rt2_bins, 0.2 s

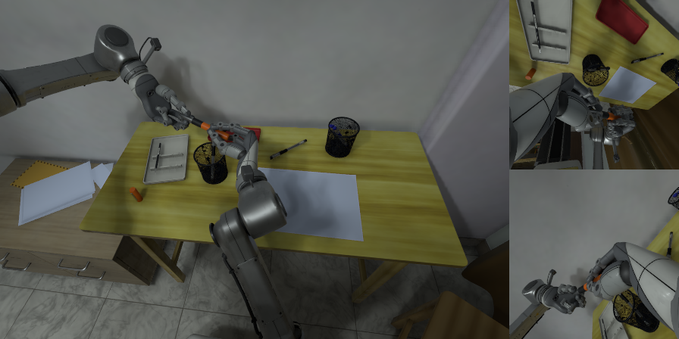R 616 -14 226, 41 91 9, 91 -40 -5, 0, tips 18 44 132, 24 53 133, 6 68 136, -11 56 131. L 650 65 235, -47 -88 -6, 6 -10 99, 3, tips 17 -41 134, 26 -58 135, 7 -61 135, -11 -47 60. Base. Camera 199 -199 627, 61 14 -78, 16 -99 -6

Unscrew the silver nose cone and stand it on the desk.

0 128 128 128 128 128 128 255 127 126 129 128 126 127 128 128 128 128 128 128 128 128 128 128 128 128 255 128 128 128 128 128 128 128 128 128 128 128 128 128 128 128
